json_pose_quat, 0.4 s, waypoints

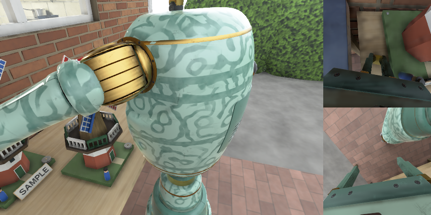R 133 -319 808, -1 1 -100, 0 100 1, 110. L 541 521 769, 60 -2 -80, -5 -100 -1, 23. Base. Camera -208 477 1402, 46 -72 -51, -85 -53 -1
{"right": {"position": [0.133, -0.319, 0.808], "rotation": [0.005, -0.001, -1.000, -0.003], "gripper": 0.110}, "left": {"position": [0.541, 0.521, 0.769], "rotation": [0.004, 0.948, -0.023, 0.318], "gripper": 0.023}, "base": [0.000, 0.000, 0.000]}

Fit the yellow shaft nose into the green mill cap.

{"right": {"position": [0.132, -0.319, 0.808]}, "left": {"position": [0.521, 0.517, 0.827], "rotation": [0.008, 0.930, -0.015, 0.368], "gripper": 0.000}}
